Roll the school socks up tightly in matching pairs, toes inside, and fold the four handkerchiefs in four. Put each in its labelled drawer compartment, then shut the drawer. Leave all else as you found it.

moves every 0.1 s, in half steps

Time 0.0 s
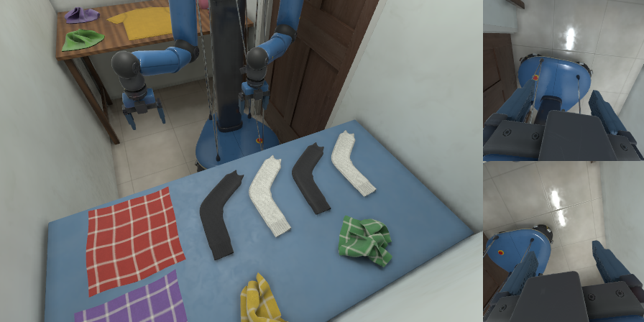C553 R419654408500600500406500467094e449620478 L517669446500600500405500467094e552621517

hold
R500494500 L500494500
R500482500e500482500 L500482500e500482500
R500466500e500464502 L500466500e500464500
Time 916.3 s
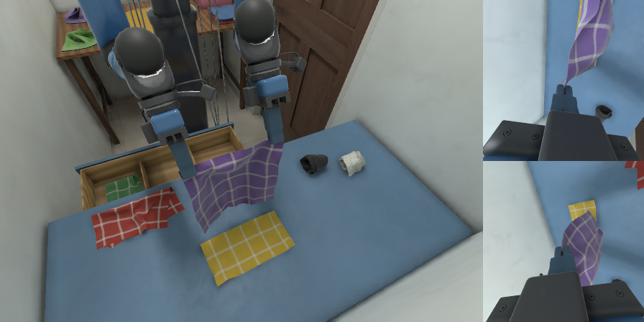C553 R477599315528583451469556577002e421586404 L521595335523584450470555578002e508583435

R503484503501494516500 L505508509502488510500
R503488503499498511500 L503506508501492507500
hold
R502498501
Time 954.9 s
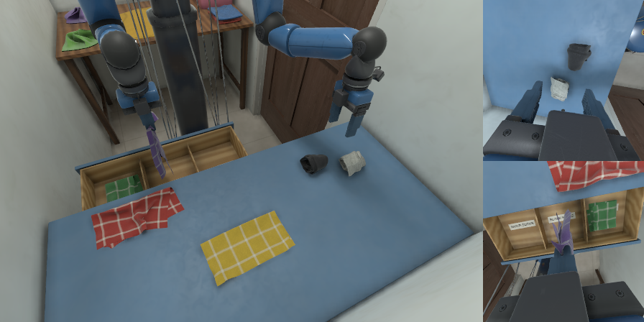C553 R435626374500600500409500459003e399586442 L578624375505599484467517593070e526584445

R449528505
R455528502
R467524500
R476518500
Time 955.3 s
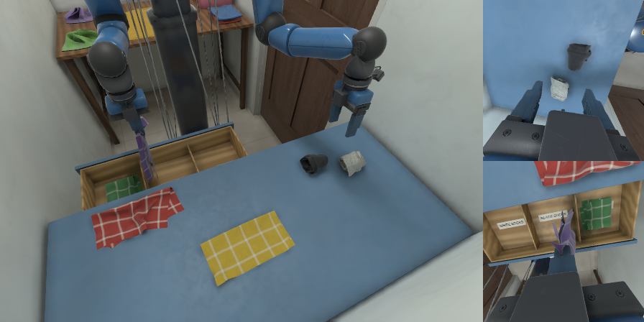C553 R427632374500600500409500459003e400584449 L578624375505599484467517593070e526584445

R487508499
hold
R500500500
hold
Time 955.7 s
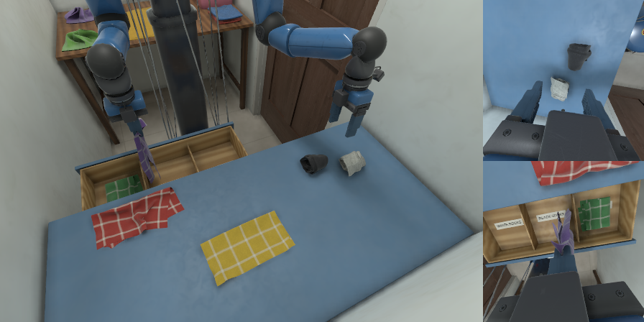C553 R426632374500600499409499459003e401583450 L578624375505599484467517593070e526584445

hold
B500499500
B500491500
B499479500
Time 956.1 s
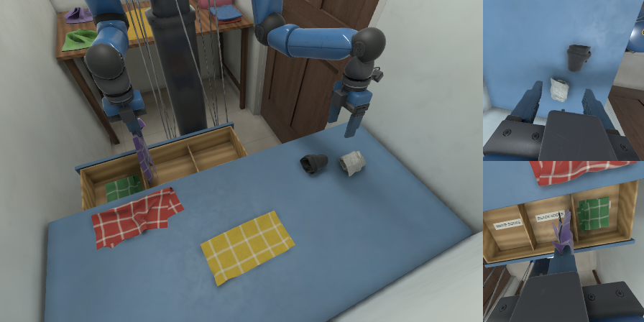C553 R424632374499600499409499459003e400583449 L576624374505599484467517593070e524584444

R495500498 B498467500
B497461500
B498461500
B498468500
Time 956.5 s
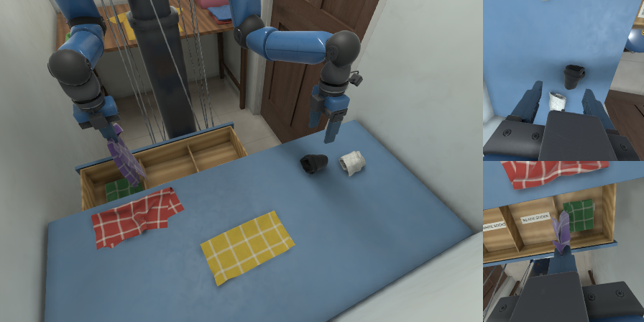C553 R406632367500600500409500459003e385583444 L559623368506599484468517593070e510584439

B499480500
L513506506
hold
hold
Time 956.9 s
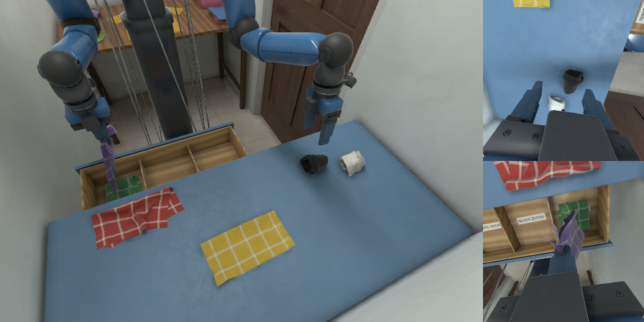C553 R405632366500600499409499459003e380583442 L557624367505599484467517593070e505584437

hold
hold
hold
hold
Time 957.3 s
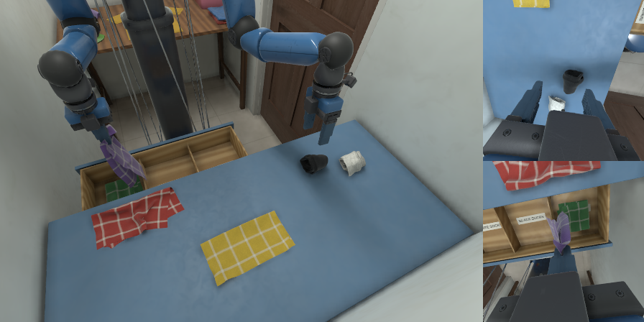C553 R404632366500600499409500459003e380583442 L556624367505599484467517593070e505584437

hold
hold
hold
hold
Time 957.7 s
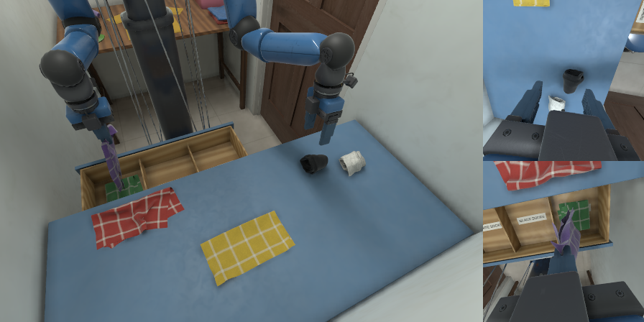C553 R405632366499600499409499459003e380583442 L557624367505599484467517593070e505584437

hold
hold
hold
hold
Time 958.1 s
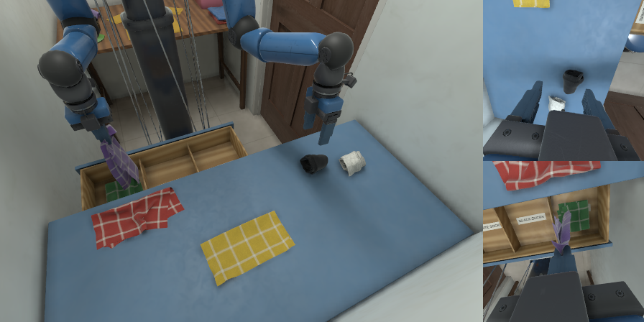C553 R404632366500600499409500459003e380583442 L557624367505599484467517593070e505584437

hold
hold
hold
hold
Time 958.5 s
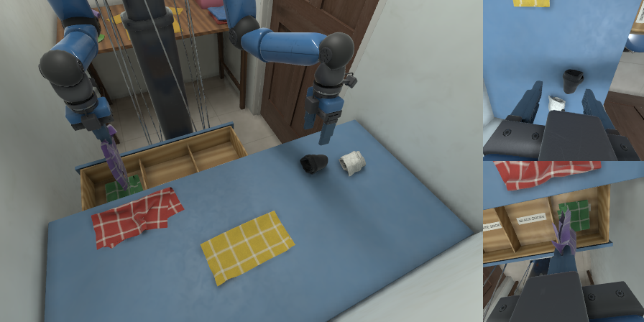C553 R405632366500600499409499459003e380583442 L557624367505599484467517593070e505584437

hold
hold
hold
hold
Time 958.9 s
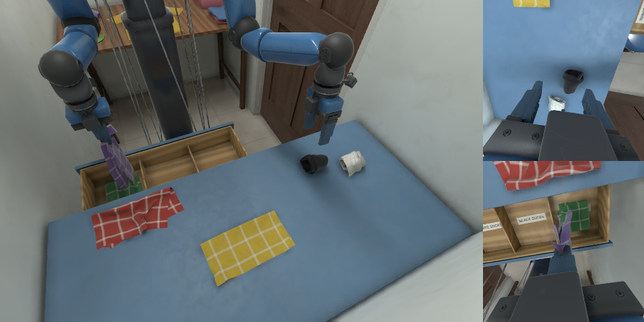C553 R405632366500600499409499459003e380583442 L557624367505599484467517593070e505584437

hold
hold
hold
hold
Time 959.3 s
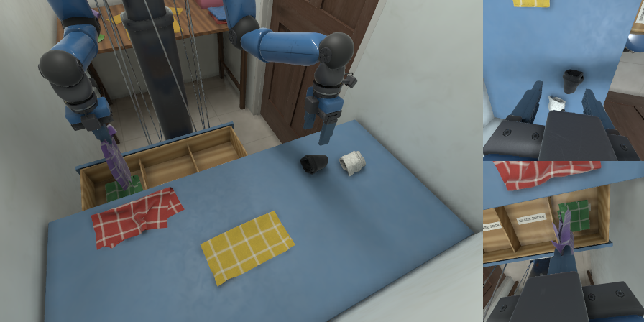C553 R405632366500600499409499459003e380583442 L557624367505599484467517593070e505584437

hold
hold
hold
R502506501
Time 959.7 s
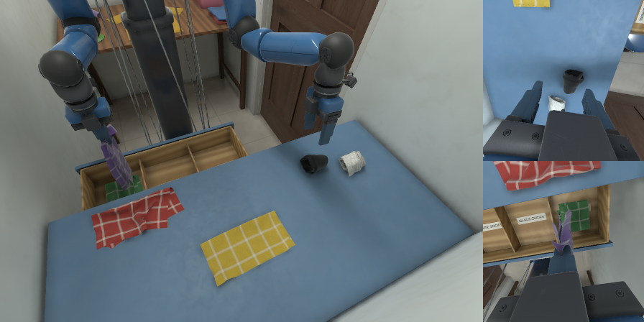C553 R405632366500600499409499459003e380583442 L557624367505599484467517593070e505584437

R506512501
R509520500
R511526501
R511530501
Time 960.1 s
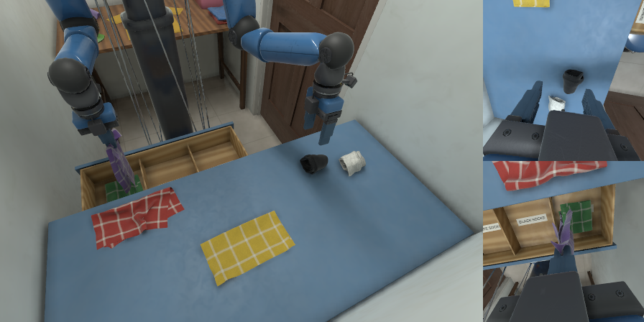C553 R407637366500600499409499459003e379584441 L557624367505599484467517593070e505584437

R510534502
R506536501501500498500
R504536502
R502536501
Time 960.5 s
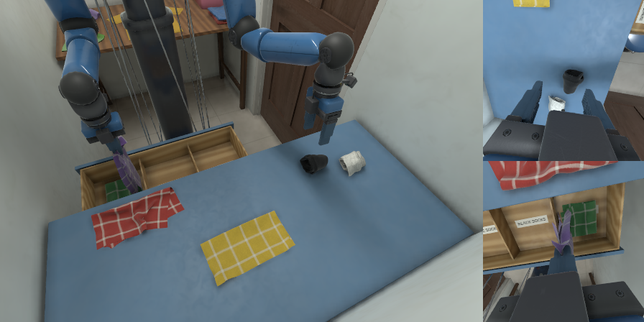C553 R408646367500600500409500459003e379584441 L557624367505599484467517593070e505584437

R500536500
R491532496
R482530492
R478530490
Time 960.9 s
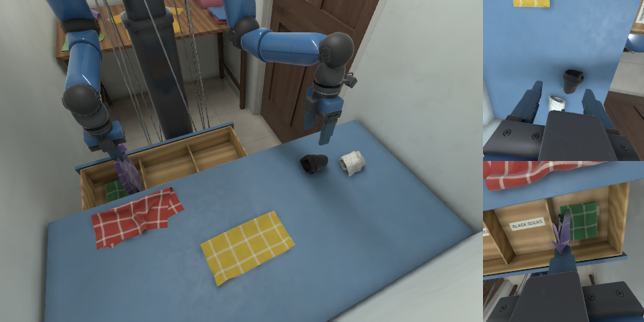C553 R406653365501600500409501459003e380584441 L557624367505599484467517593070e505584437

R476528491
R476526491
R476526489
R475526488
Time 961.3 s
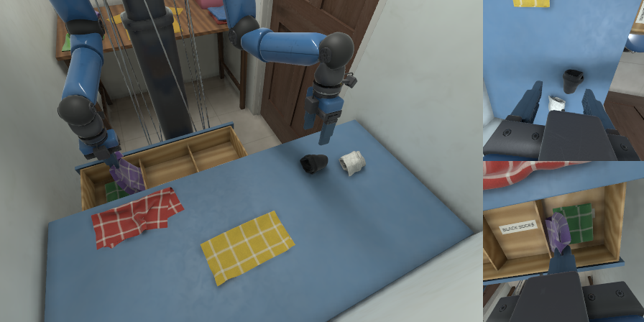C553 R400659363501600500409501459003e384584440 L557624367505599484467517593070e505584437

R475524488
R475524488
R475524488
R475524488
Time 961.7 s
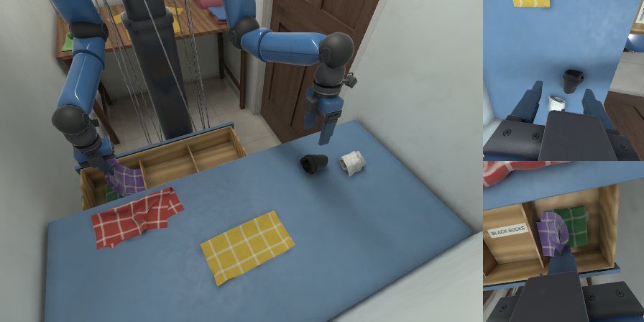C553 R394665361501600500409501459003e387585438 L557624367505599484467517593070e505584437

R475526488
R475526488
R476524491
R476524489
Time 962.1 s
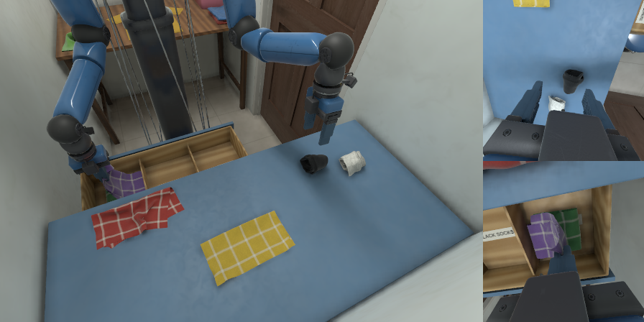C553 R389670358501600500409501459003e389586434 L557624367505599484467517593070e505584437

R475524488
R475524488
R475524488
R475524488
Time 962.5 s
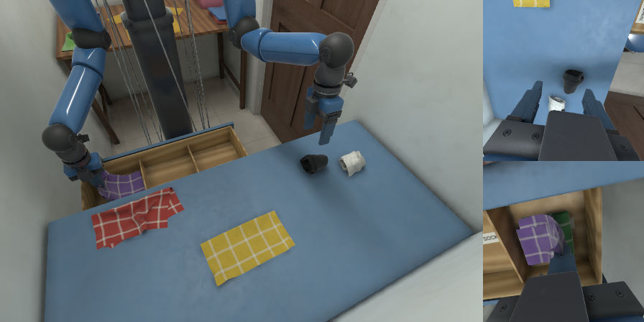C553 R384676356501600500409501459003e391587429 L557624367505599484467517593070e505584437

R475524488
R476522489
R479520493
R485516493
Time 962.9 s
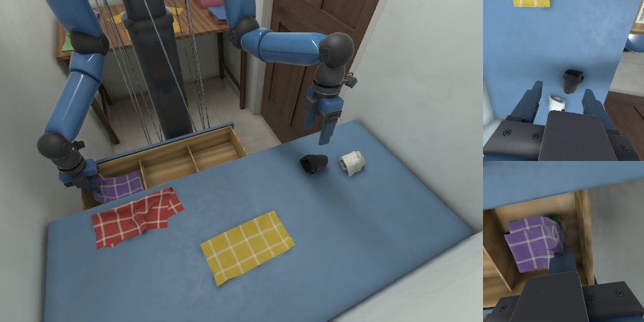C553 R378682353501600500409500459003e391588424 L557624367505599484467517593070e505584437

R489510495
R493504497
hold
hold
hold
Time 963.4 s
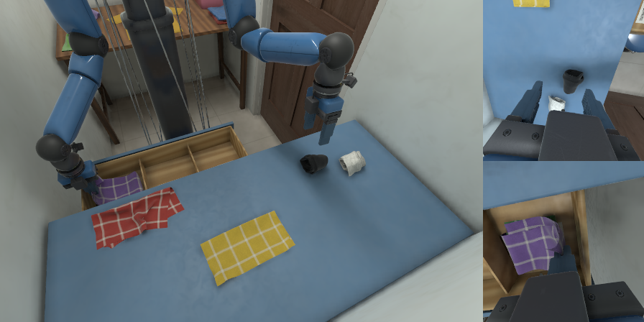C553 R377683353500600500409500459003e391588423 L557624367505599484467517593070e505584437

R504492502
R509482504
R513474506
R515466507500502500500
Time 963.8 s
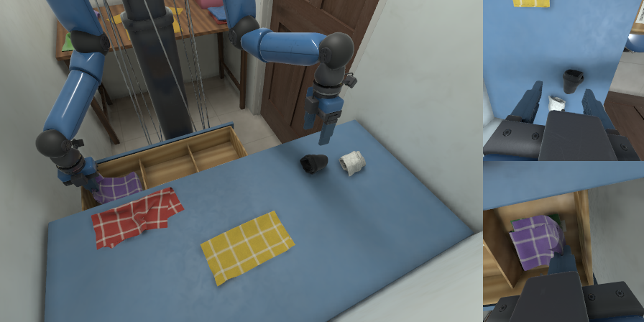C553 R379679354500600500409500459003e391588425 L557624367505599484467517593070e505584437

R518462508
R522458510
R524458511502500501500
R522458510
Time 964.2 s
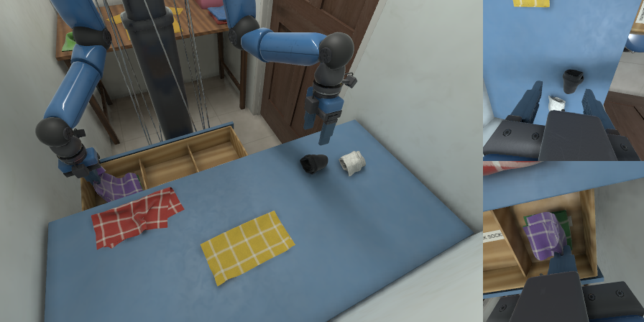C553 R384669356499600500408499460003e391587431 L557624367505599484467517593070e505584437

R524460511
R525458512
R525458512
R525460512
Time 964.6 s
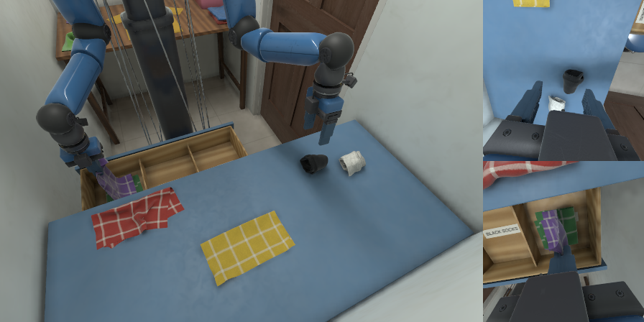C553 R389660358499600500408499460003e389586436 L557624367505599484467517593070e505584437

R527462512
R529462513
R529462513
R531464514
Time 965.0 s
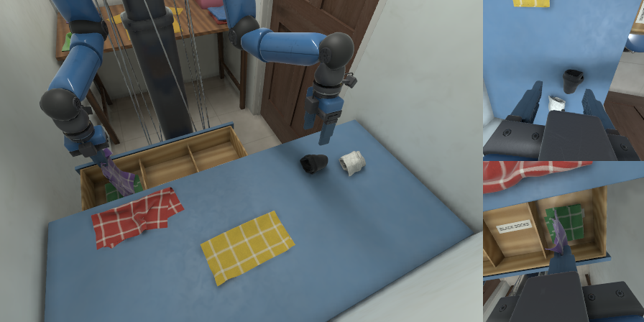C553 R396651361499600500408499460003e386585440 L557624367505599484467517593070e505584437

R533464515
R533462515
R535468516
R536476517
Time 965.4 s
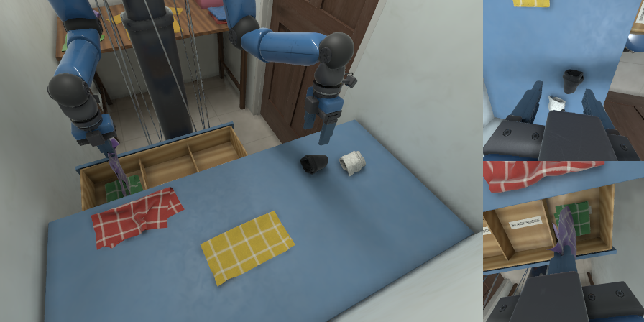C553 R404644365499600500408499460003e382584441 L557624367505599484467517593070e505584437

R536488517
R533498515
R527504512
R520506509
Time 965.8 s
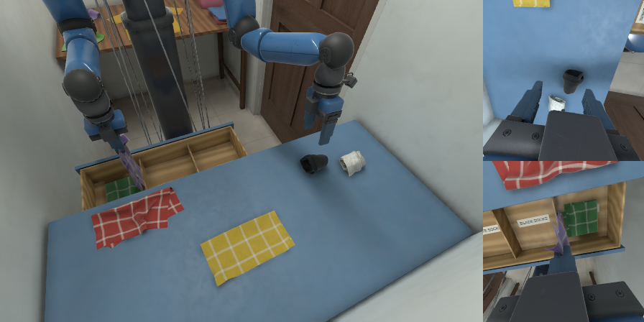C553 R411643368499600500408499460003e378584440 L557624367505599484467517593070e505584437

R511504505
hold
hold
hold
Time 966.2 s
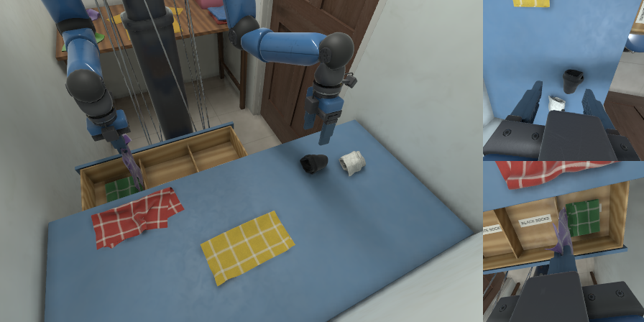C553 R411644368500600500408500460003e377584440 L557624367505599484467517593070e505584437

hold
hold
R498498499
hold
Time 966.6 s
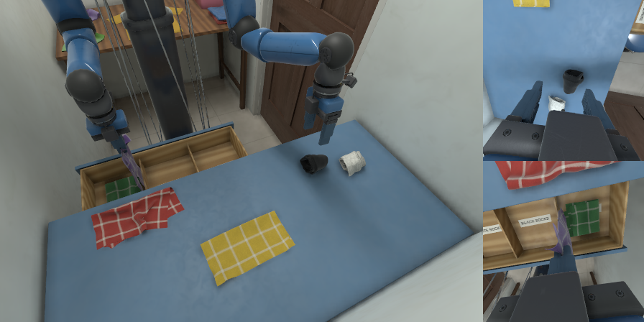C553 R411643368500600500408500460003e377584440 L557624367505599484467517593070e505584437

hold
hold
hold
hold
